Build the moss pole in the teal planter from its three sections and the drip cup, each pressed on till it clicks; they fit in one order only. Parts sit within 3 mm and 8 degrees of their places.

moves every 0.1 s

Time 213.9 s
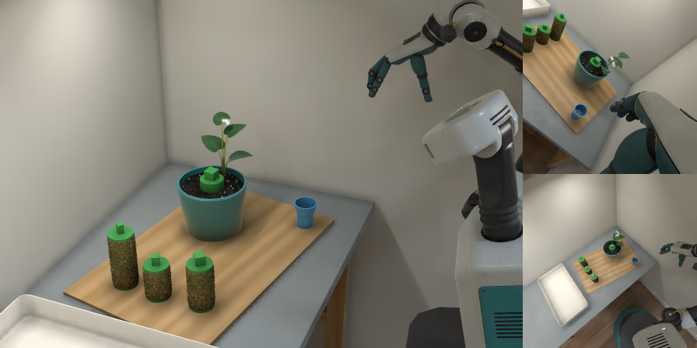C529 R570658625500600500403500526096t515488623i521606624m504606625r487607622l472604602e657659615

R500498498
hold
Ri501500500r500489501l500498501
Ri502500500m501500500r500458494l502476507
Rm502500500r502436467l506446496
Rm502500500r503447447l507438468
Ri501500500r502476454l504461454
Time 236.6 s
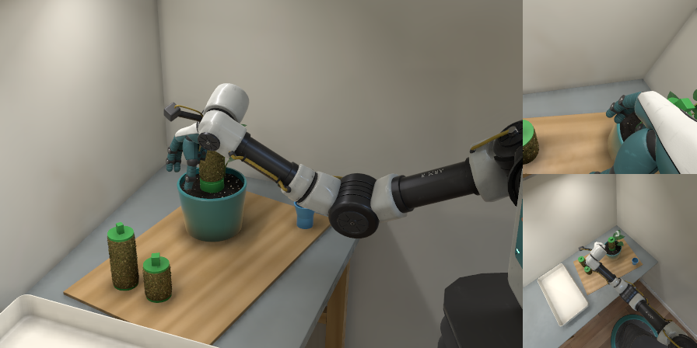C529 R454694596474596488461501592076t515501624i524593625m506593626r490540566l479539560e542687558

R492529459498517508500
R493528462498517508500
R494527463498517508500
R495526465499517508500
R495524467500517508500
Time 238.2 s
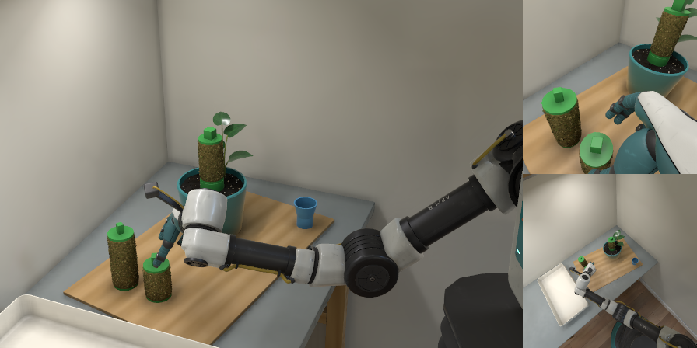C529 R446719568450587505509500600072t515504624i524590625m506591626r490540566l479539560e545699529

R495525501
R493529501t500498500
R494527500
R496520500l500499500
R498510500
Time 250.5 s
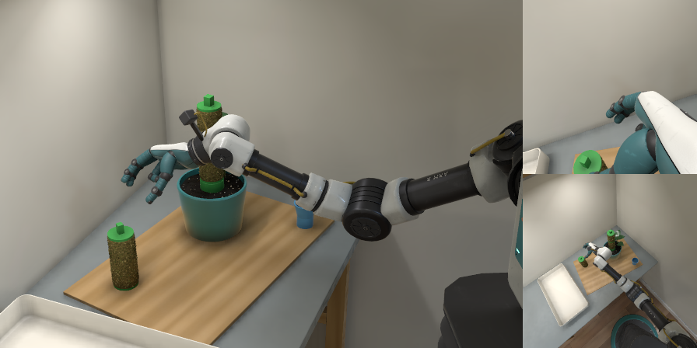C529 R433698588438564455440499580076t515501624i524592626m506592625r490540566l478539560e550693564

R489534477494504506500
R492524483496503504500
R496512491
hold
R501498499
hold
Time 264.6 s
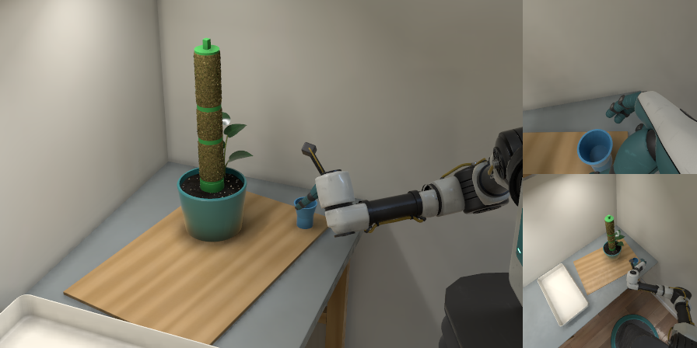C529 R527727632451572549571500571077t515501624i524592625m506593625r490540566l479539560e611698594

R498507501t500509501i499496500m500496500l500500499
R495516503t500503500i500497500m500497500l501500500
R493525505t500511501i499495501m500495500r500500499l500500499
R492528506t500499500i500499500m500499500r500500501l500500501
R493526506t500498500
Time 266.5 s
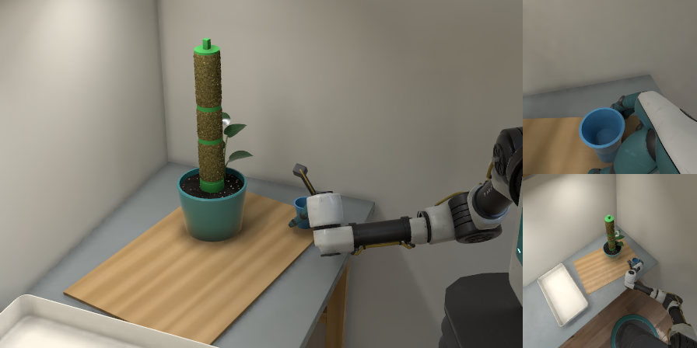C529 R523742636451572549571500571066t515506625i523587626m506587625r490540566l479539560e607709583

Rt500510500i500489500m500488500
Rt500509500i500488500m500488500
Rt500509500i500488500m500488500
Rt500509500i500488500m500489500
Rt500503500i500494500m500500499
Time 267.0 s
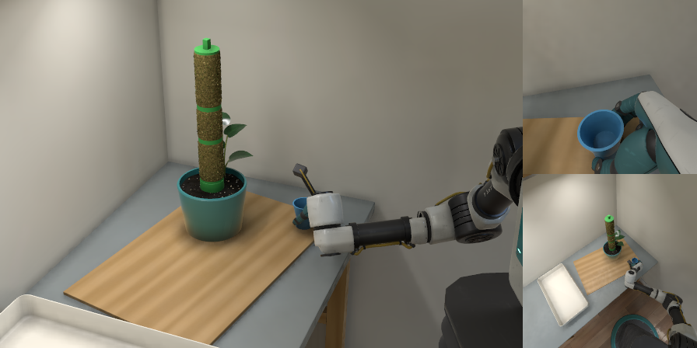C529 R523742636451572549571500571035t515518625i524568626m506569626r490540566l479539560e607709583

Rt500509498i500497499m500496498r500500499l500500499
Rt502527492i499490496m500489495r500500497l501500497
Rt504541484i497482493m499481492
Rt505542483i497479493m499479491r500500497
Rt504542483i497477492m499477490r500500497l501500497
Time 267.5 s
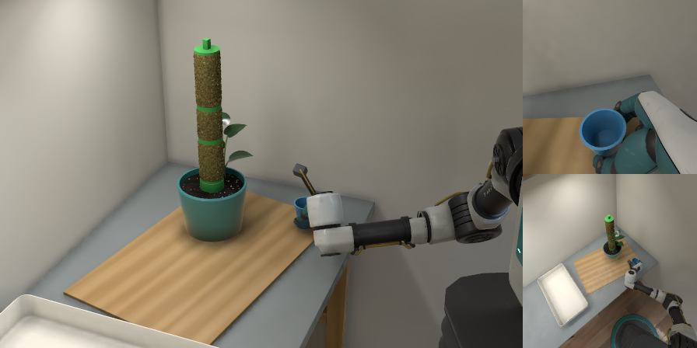C529 R523742636451572549571500571032t516522624i523568625m506569625r490540563l479539557e607709583

hold
Rr500500497
Rr500500497l500500498
R499497498
R495488496499497502500t504541483i497479493m498478491r500501497l500501498
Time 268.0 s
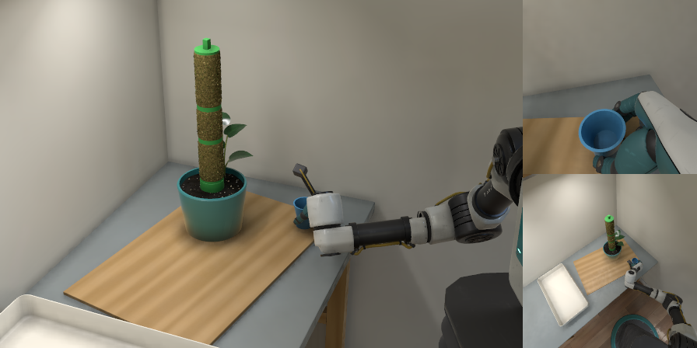C529 R523742636451572549571500571032t515521624i524567625m508569625r491540559l479539554e607709583

R490478492498494504500
R482469486495490506500t505540484l500501498
R475465481493487507500r499501499l500501499
R469462478491485508500
R467462477490485507500t505538485i496480493m497479491r499501499l500501499
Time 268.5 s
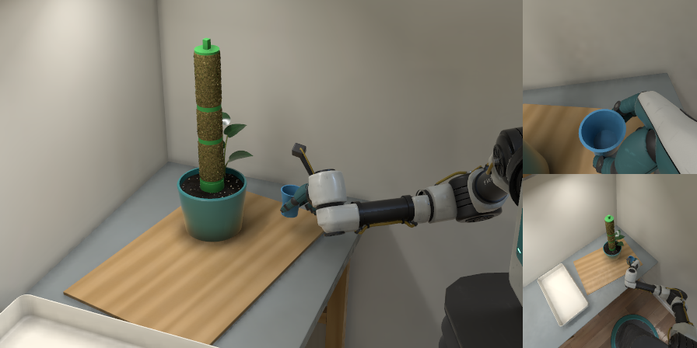C529 R512728628437570533557513581032t515521624i525567625m508569625r490542557l479541552e607700592

R467462477490486507500r500501499
R467461477489486507500t505538486m498479492l500501499
R466461478488486507500t504539485r500501499
R467461478487486506500t503540484
R467462479486487506500
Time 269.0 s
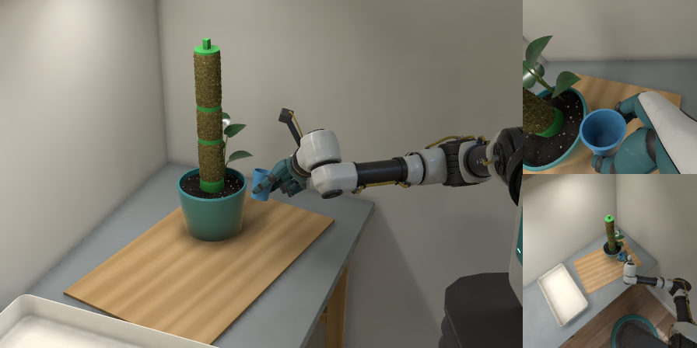C529 R495710616424565503534536587032t517521624i523567625m506568625r490543556l478542551e601685602

R469464481486487505500
R471466482486487504500t503539485
R473468484486487504500
R476472485486487504500
R478474487486487503500
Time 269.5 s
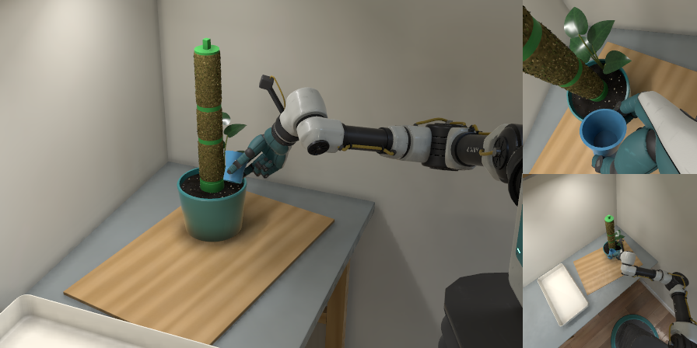C529 R481694607423557470512558581032t517521624i524567625m506568625r490543556l478542551e592678604

R481477489486487502500t502538485
R483481491487488502500
R487485493489490502500
R491488494492493501500
R495492496496496500500
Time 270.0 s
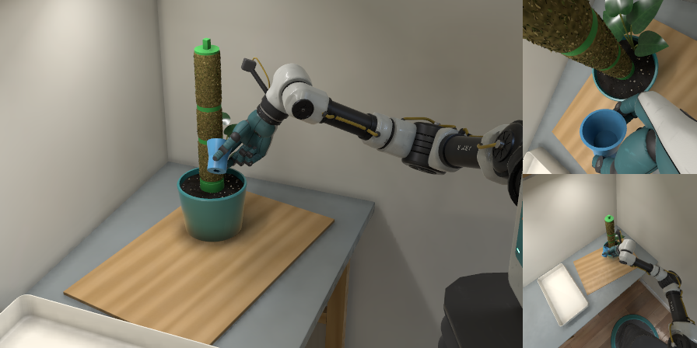C529 R474686602430546446496574568032t516521624i524567625m506568625r490543556l478542551e583679601

R499495497499498500500
Rt502539485
hold
hold
hold
hold
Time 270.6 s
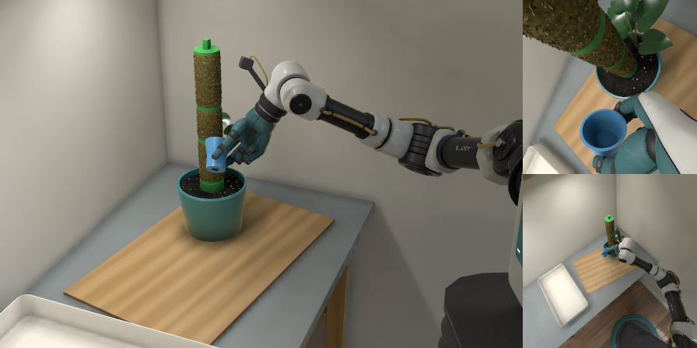C529 R473685601431546444495574567032t516521624i524567625m506568625r490543556l478542551e582679601

hold
hold
R499486501503498501500
R495472502506496501500
R491457500511494502500
R488448495515493503500
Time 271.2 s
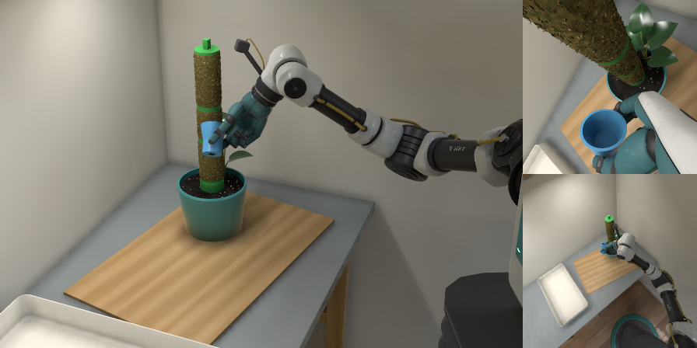C529 R471676602432549445491569572032t516521624i524567625m506568625r490543556l478542551e575679597

R486441492518492504500
R487439491518492504500
R488439494519493504500t501539485
R491441497519494504500
R493442502519493504500
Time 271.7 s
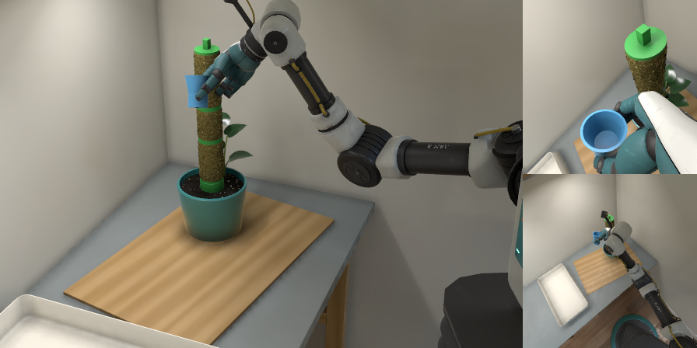C529 R465645600436561454475540588032t514521624i524567625m506569626r490543556l478542551e549672581

R495443509519493504500
R497446518519492503500t504538486m500479491
R500451527519492502500
R504459537517491501500
R507468546516491501500
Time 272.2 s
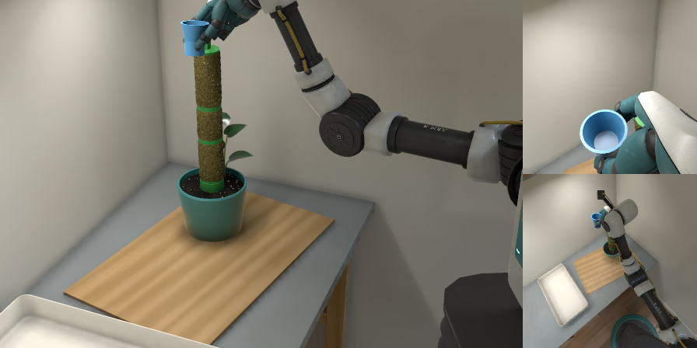C529 R464623613440572465460511591032t514521624i524567625m507569626r490543556l478542551e539652575

R509480552514491500500
R510491552511492500500
R509502541507494500500t505537487i497481494m498480492
R507508528504496500500
R504507513
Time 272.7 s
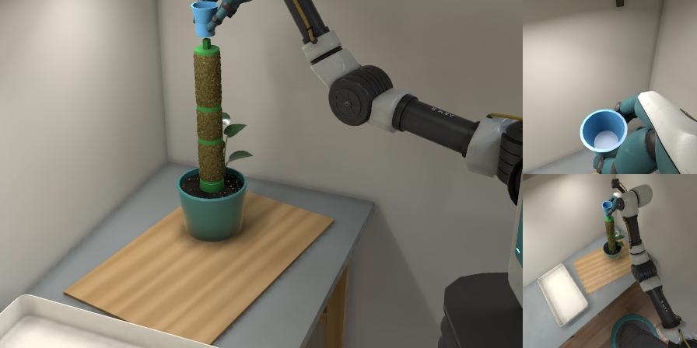C529 R467622634445577468449500586032t515521624i523567626m505568626r490543556l478542551e544640582

hold
R502499499
hold
R502499499501500500500
hold
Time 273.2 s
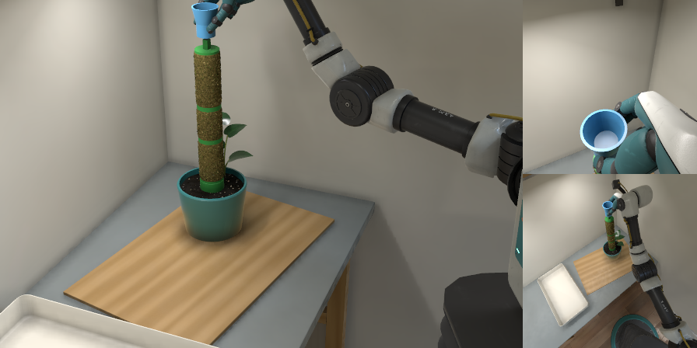C529 R467622635444577468450499586032t515521624i523567626m505568626r490543556l478542551e545641582

hold
R502499498500499500500
R502500498500498500500
R502501499500498500500
R502501499
R502503498
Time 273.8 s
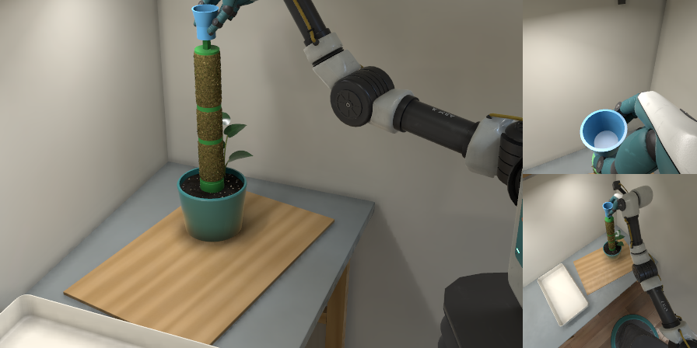C529 R467624635445577467448499585032t515521624i523567626m505568626r490543556l478542551e545641583

R502504498
R502506498
R502506498
R502504498
hold
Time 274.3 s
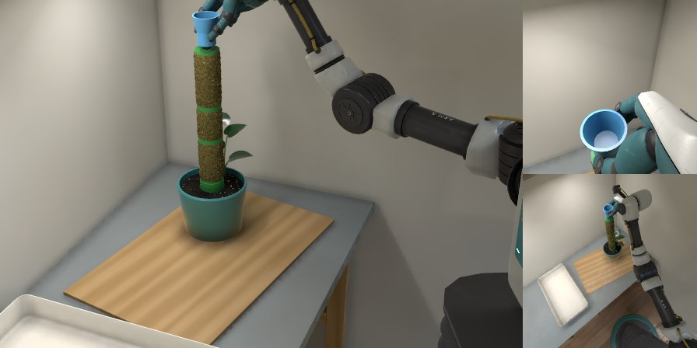C529 R467627635445577467448499585032t515521624i523567626m505568626r490543556l478542551e546646585

hold
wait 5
R502504498
R502509498
R502512499
R502512499t503536487m500480491
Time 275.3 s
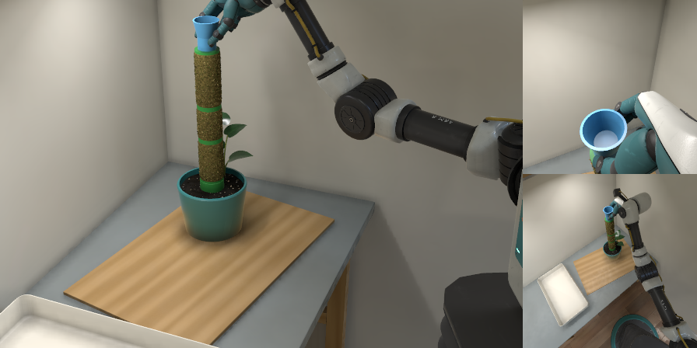C529 R468630634444577468448498585032t516521624i523567626m505568626r490543556l478542551e548649586

R502514498
R500516499t501537487i498480493
R499516499t502539485
R499517499t502541483i497478492m499478491
Ri496477492
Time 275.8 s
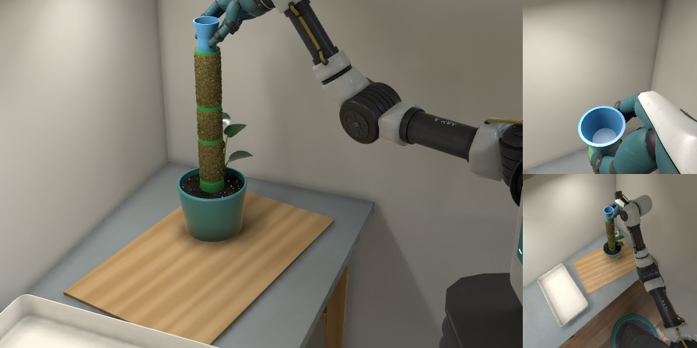C529 R468631634443576468448496585031t519522624i525569626m507569625r490543556l478542551e550652588

Rt501541483
hold
hold
R498506499
R498498499
R498495498
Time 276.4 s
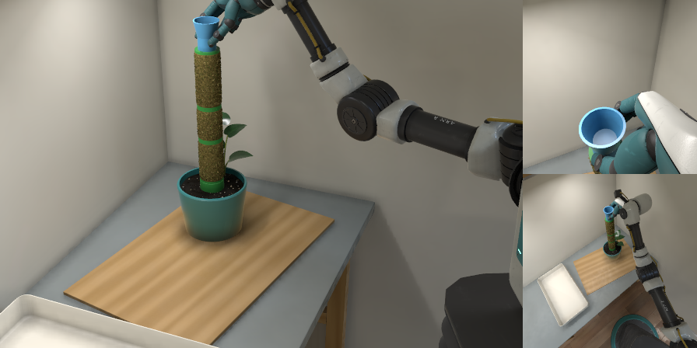C529 R468630635445577467447498585031t518522624i524568626m507569625r490543556l478542551e549650587

R500493497499500499500
R502493497
Rt503540484i497479493m498479491
R502494498
Rt504538485i498480493m499480492
hold
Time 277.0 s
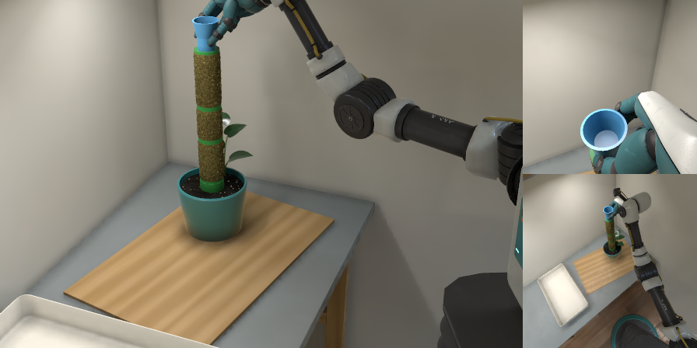C529 R467630635445577467447499585032t516522624i523568626m505569625r490543556l478542551e547649586

R503496498t502520495i499490497m501489496
R503497498t500501500i499500500m499500500
R503498498t500498500i499502500m499502500
R502499498t500497500i500504500m499504500
R504496500t500492500i500510500m500510500r500499502l500499501
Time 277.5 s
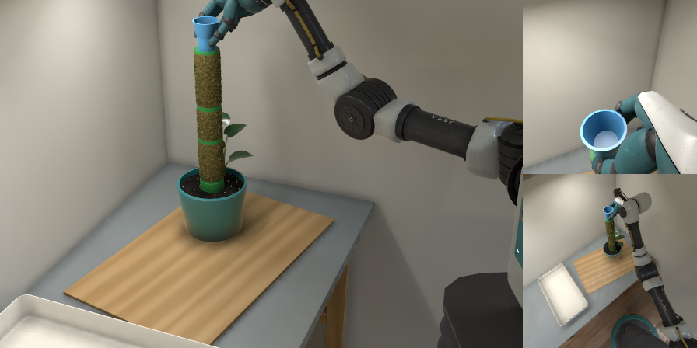C529 R468630634445576467447499585037t516519624i523571626m505571626r490543556l478542551e548649586

R509489503t500480499i500524499m501523499r500497503l501498505
R517484509t500482499m501520499r500498506l500499504
R525483516t500489499i500513499m501512499r500499504l501498504
R532490521499501499500t499497500m501503500r500500503l500499504
R534499522i501499500r500500502l501499504
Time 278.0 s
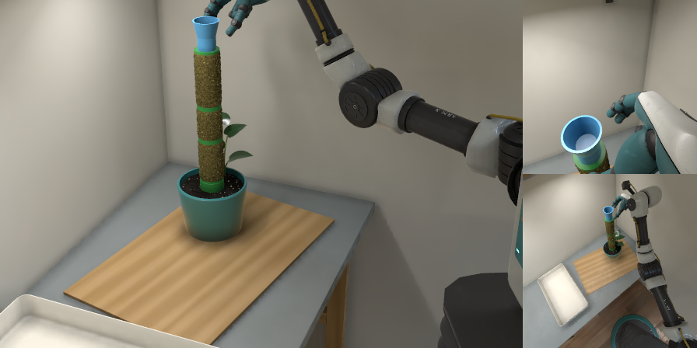C529 R474624639445577467447499585077t516501624i523593625m506593625r490540561l478539555e551644589

R530505520499501500500t500501501r500500502
R524506515r500500502
R516503509r500500502l500500501
Rr500500502
Rr500500502
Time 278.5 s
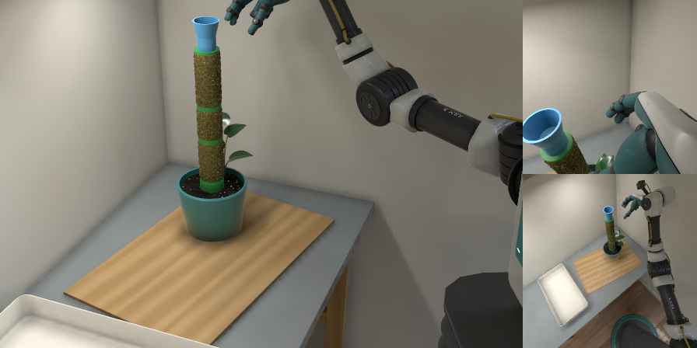C529 R486627648445576466448500586076t515501625i524592625m506593625r490540564l479539559e559647596

hold
hold
R502499499
hold
hold
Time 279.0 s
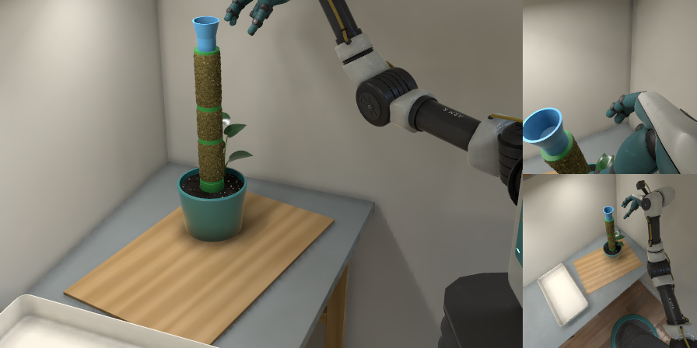C529 R486627648445576466448500586076t515501625i524592625m506593625r490540566l479539559e559647596

hold
hold
hold
hold
hold
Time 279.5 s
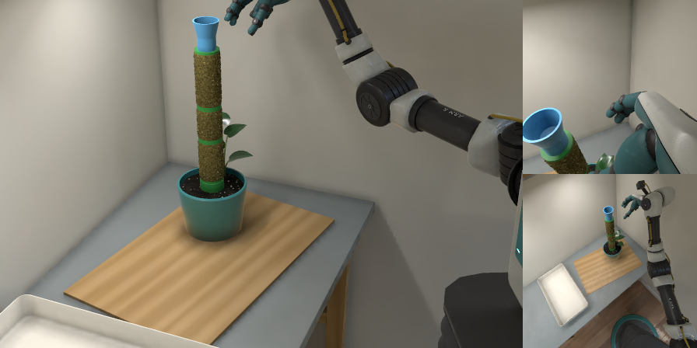C529 R486627648445576466448500586076t515501625i524592625m506593625r490540566l479539559e559647596

hold
hold
